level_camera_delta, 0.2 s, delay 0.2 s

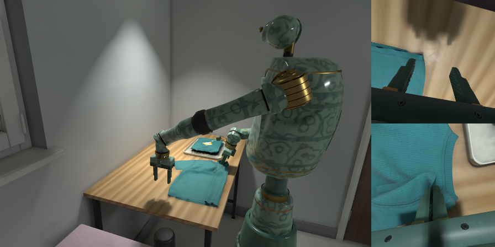R 244 666 1334, -26 95 20, 35 -10 93, 2. L -104 604 1014, -1 100 0, -94 -1 35, 60. Base. Camera 704, 0 30 95, 100 -2 0

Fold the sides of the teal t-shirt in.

R500502499499500498498 L500500500500500500500
